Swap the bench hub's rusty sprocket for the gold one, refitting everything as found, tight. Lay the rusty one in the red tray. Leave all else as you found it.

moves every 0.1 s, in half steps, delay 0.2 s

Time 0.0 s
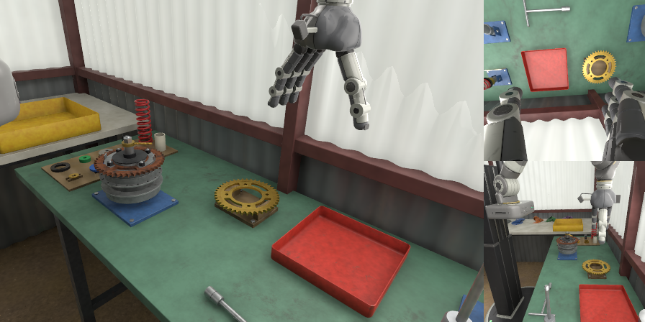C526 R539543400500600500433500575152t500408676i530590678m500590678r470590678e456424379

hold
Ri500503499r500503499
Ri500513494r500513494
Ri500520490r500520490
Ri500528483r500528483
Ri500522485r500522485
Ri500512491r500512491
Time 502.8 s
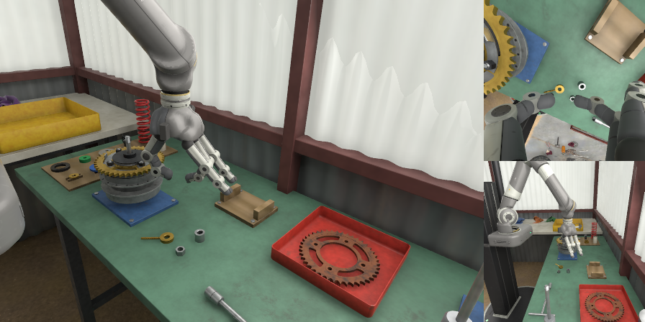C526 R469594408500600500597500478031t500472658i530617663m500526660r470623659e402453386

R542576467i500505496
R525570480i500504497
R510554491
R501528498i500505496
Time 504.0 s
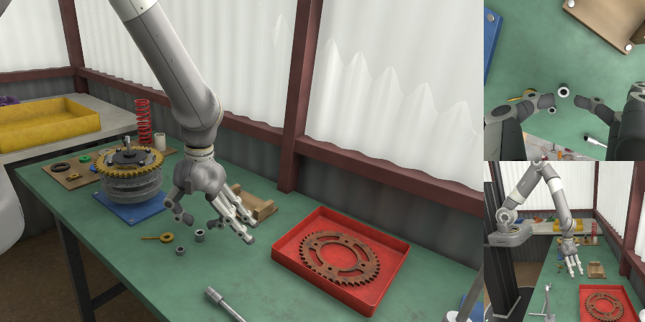C526 R481617399500600500597500477031t500472658i530621661m500526660r470623659e425466397

R500524500
R500516500i500503497
R498508499
Ri500503497
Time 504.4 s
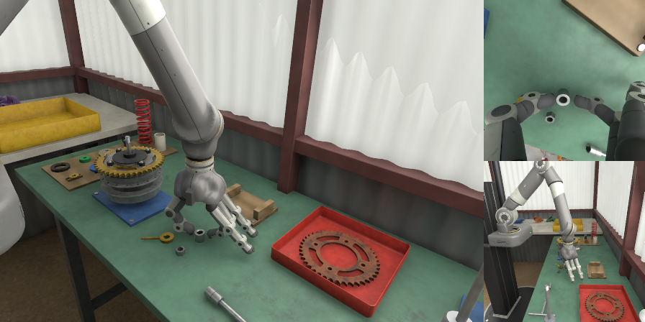C526 R481624399500600500597500477031t500472658i530619662m500526660r470623659e429470399

Ri500506494
hold
Rt500504500m500496500r500502498
Rt500505500m500495500
Rm500495500
Rt500503500m500495500
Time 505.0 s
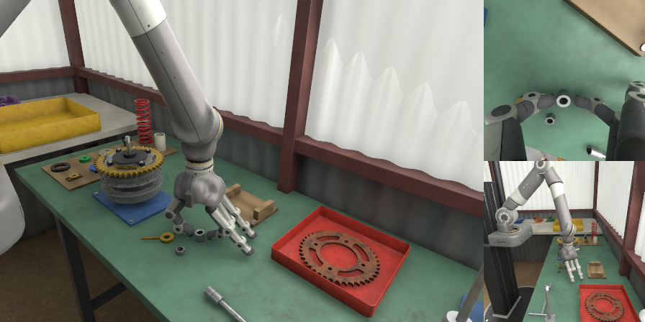C526 R481624399500600500597500478030t500473658i530619662m500526660r470623659e430471399

Rt500503500m500495500
Rt500499499m500499499
Rt500501498i500504497m500496498r500501499
Rt500503497i500499500m500493496r500497503
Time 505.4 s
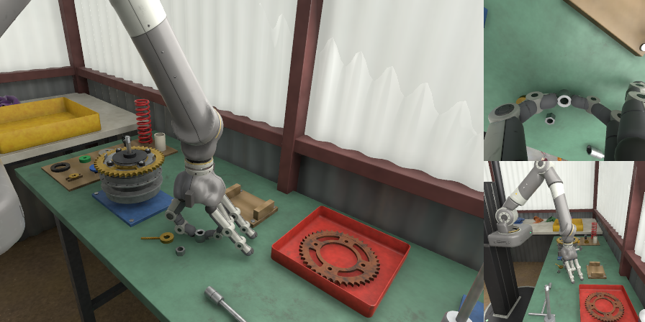C526 R481624399500600500597500477020t500477659i530619662m500520660r470622659e430471399

Rt500505497i500495504m500491496r500493506
Rt500506498i500492506m500491496r500491507
Ri500492506r500491506
Ri500492505r500493505
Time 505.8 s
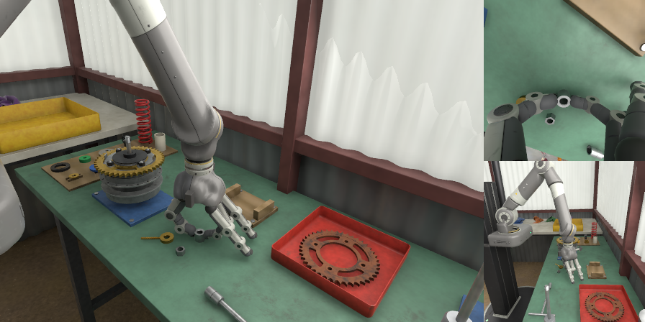C526 R481624399500600500597500477019t500477657i530618663m500519659r470619662e430471399

Ri500492505r500494504
R500498500i500492505r500493505
R500486500i500492505r500495503
R500472500r500498501
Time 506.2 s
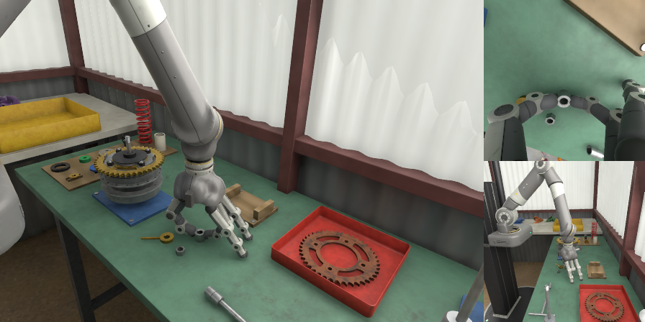C526 R481624399500600500597500477018t500477657i530608670m500519659r470609669e430471399

R497448501500504500500r500502498
R494424504500510500500e443464487
R484410513500514500500
R472408521499518502500
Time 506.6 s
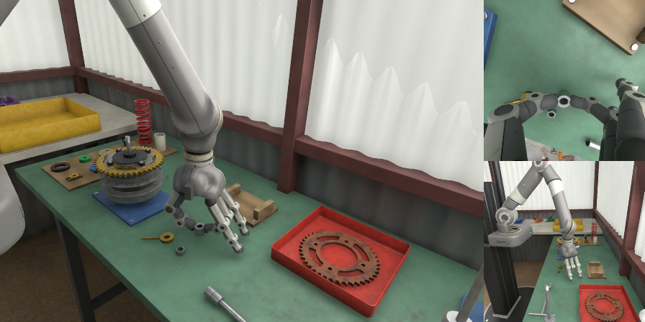C526 R481618399500600500597500476018t500477657i530600674m500519659r470601675e425467397

R459414531499520502500
R448424542499520502500
R436434550497520501500
R430442554497520501500
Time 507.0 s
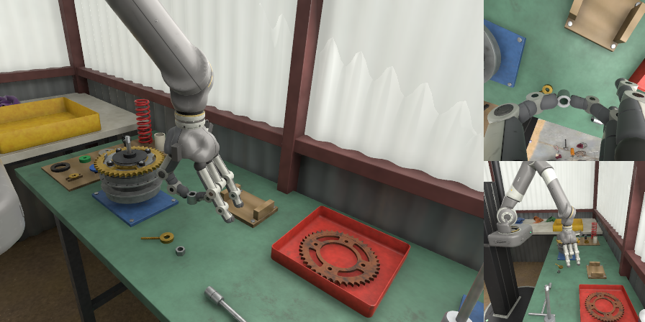C526 R475598404500600501593500464018t500477657i530600675m500519659r470601674e408457391

R430446555500518500500
R430448555500518500500
R428448555499518502500
R428448555499518502500e464488461
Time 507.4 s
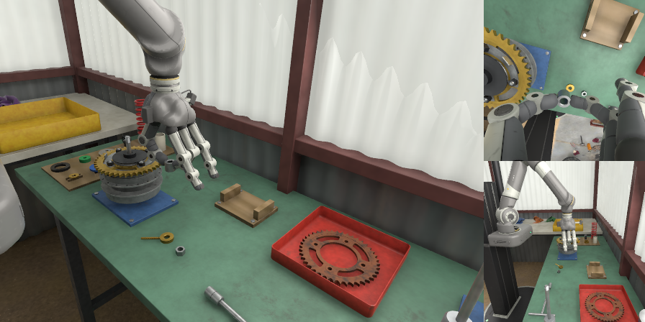C526 R462586414501600500587500451018t500477657i530600675m500519659r470601674e393450382

R430448555499518502500
R430452555499518502500
R430470555499522502500
R434494551500524500500
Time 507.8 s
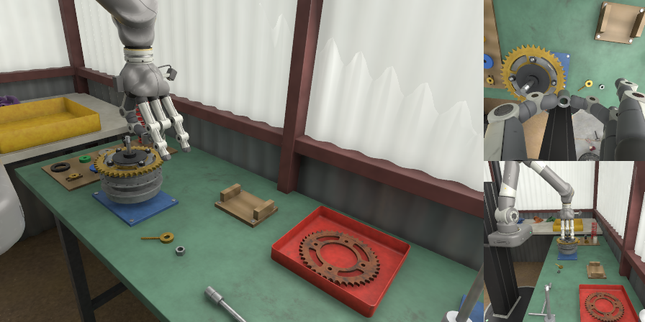C526 R444573428501600500579500438018t500477657i530600675m500519659r470601674e385447372

R456524534500520500500
R481540514501514503500
R497530503
hold
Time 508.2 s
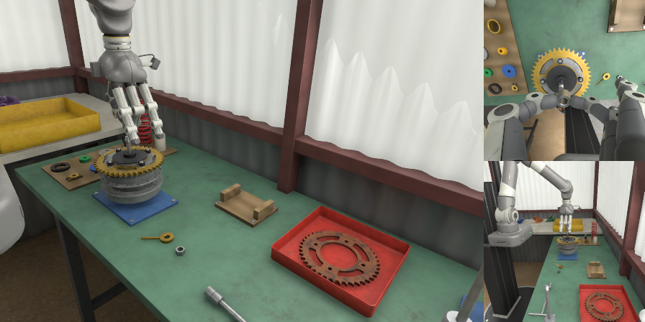C526 R431570437501600499568499427018t500477657i530600675m500519659r470601674e379448374

R501500498
hold
hold
hold
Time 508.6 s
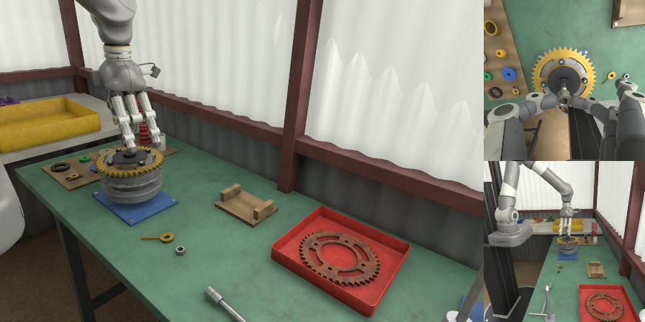C526 R430575438500600500565500424018t500477657i530600675m500519659r470601674e378449377

hold
R501500498
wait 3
R500502500
R499504502
R499508502
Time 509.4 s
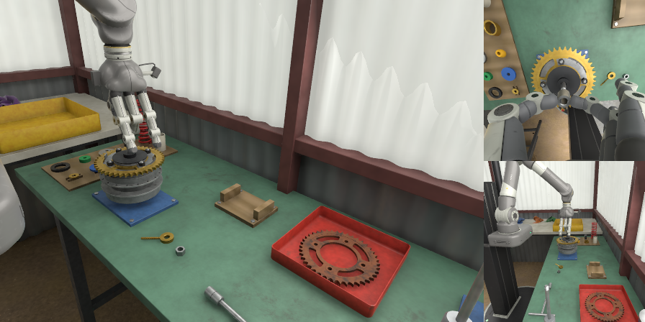C526 R430575438500600500565500424018t500477657i530600675m500519659r470601674e378449377

R500510500
R501508498
hold
hold
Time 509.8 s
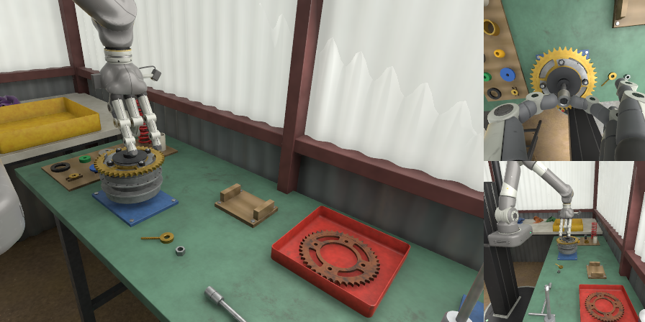C526 R430577438500600500565500424018t500477657i530600675m500519659r470601674e378450378

hold
R500516500
R500532500
R500538500
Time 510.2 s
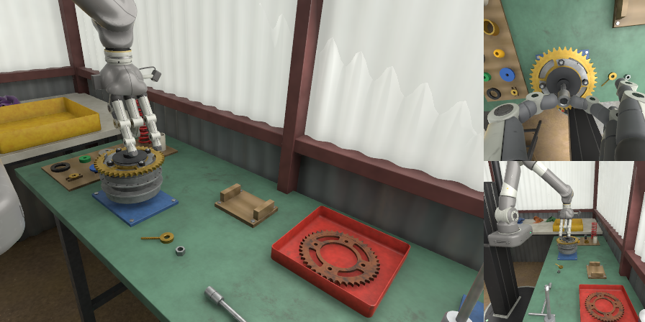C526 R430578438500600500565500424018t500477657i530600675m500519659r470601674e378450379

R500534500
R501526498
R500518500
hold
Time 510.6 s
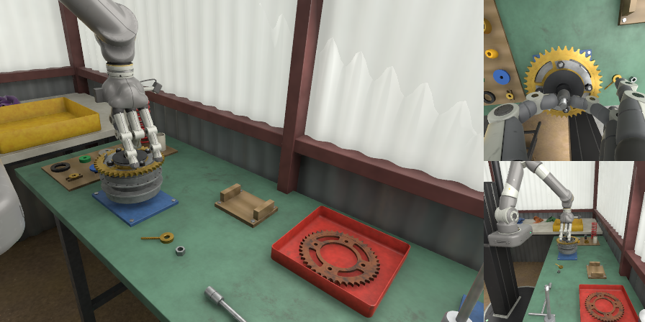C526 R430585438500600500565500424018t500477657i530600675m500519659r470601674e377452385

hold
R500500500
hold
Rt500504498m500493497r500505497
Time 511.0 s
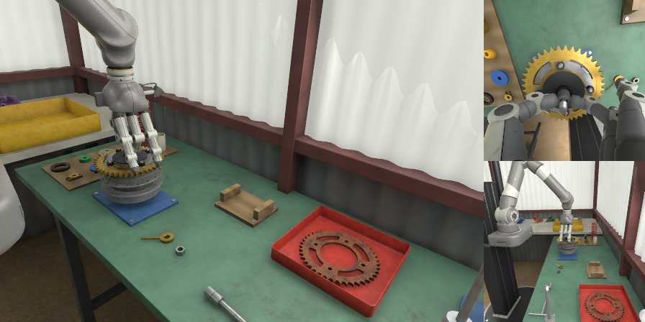C526 R430587438500600500565500424018t500477657i530600675m500519659r470601674e377453387

Rt500501499m500498499r500502499
Rt500499500m500501500r500500501
Rt500498500m500502500
Rt500497500m500503500
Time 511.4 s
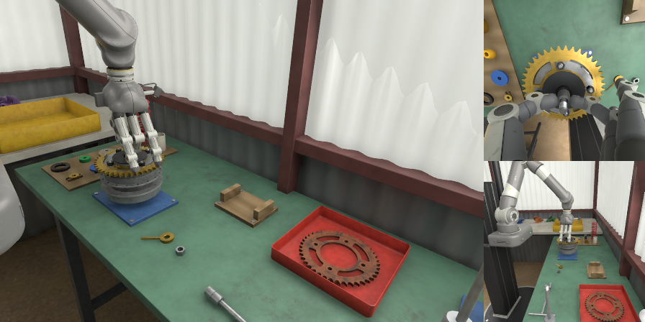C526 R430587438500600500565500424019t500477657i530600675m500519660r470603674e377453387

Rt500496500m500504500r500501500
Rt500495500i500512493m500505500r500511493
Rt500497500i500514491r500514491
Ri500512492
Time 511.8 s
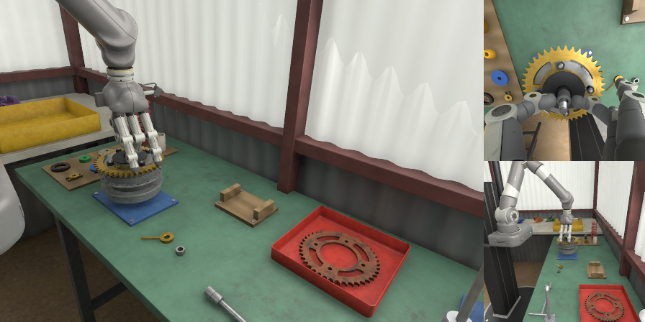C526 R430587438500600500565500424026t500473657i530600674m500523660r470602674e377453387

R500496500t500497500i500513490m500503500r500510493
R500474500i500514489m500503500r500507494
R501450498500502500500
R503424493500508500500i500505496r500505496
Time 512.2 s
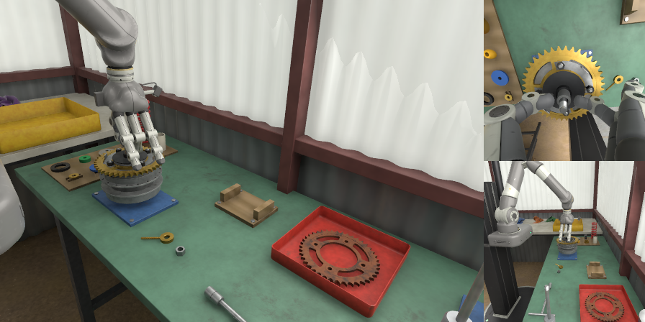C526 R430587438500600500565500424032t500471657i530612667m500526660r470615665e377453386

R510416487500514500500i500503497r500504496
R529446462500520500500r500505496e520480441
R550488436498526499500t500500501r500506495
R559522425497526501500i500503497
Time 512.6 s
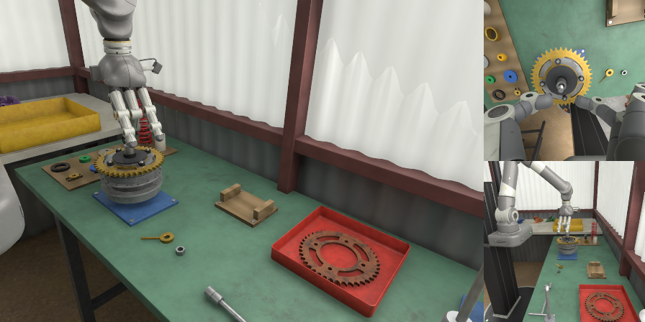C526 R432571436500600501559501420036t500469657i530623659m500529660r470619662e380448373

R560540423498522499500i500504496
R557548424498520499500
R556550428500520500500
R553556433500522500500
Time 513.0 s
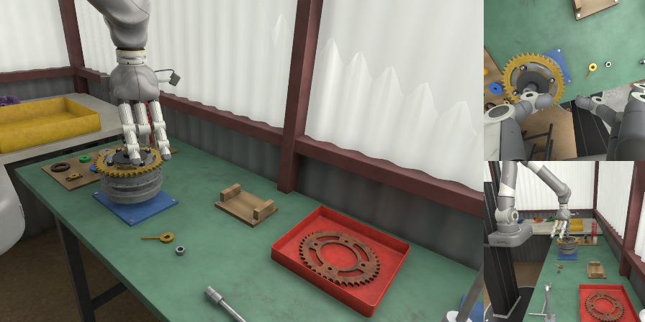C526 R445576420500600500544500410036t500469658i530622659m500529660r470624658e384446369

R547564439499522497500e519524570
R538572449499522497500e529532577
R533578457499520497500e544536572
R528584464500520500500e554540570
